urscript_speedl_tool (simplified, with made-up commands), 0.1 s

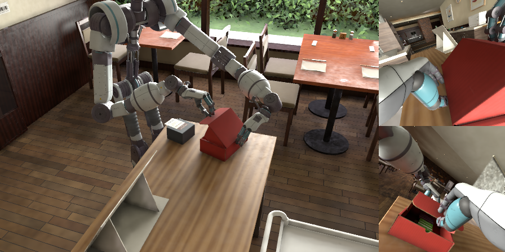R 94 941 1574, 46 82 -35, 65 -57 -51, 13, tips 21 41 153, 29 75 155, 6 75 154. L 261 1044 1466, -39 92 -3, 49 23 84, 40, tips 21 -28 153, 30 -88 154, 5 -89 155. Base. Camera 1111, -1 54 84, 100 1 0

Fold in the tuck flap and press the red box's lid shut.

right: speedl(in_tool([-0.001, -0.023, 0.036, -0.17, 0.02, 0.01]), a=5)
right: rq_move(229)
right: set_thumb([0.000, 0.000, 0.000])
right: set_index([0.000, 0.000, 0.000])
right: set_middle([0.000, 0.000, 0.000])
left: speedl(in_tool([0.000, 0.000, 0.000, 0.00, 0.00, 0.00]), a=5)
left: rq_move(168)
left: set_thumb([0.000, 0.000, 0.000])
left: set_index([0.000, 0.000, 0.000])
left: set_middle([0.000, 0.000, 0.000])
set_base([0.000, 0.000, 0.00])
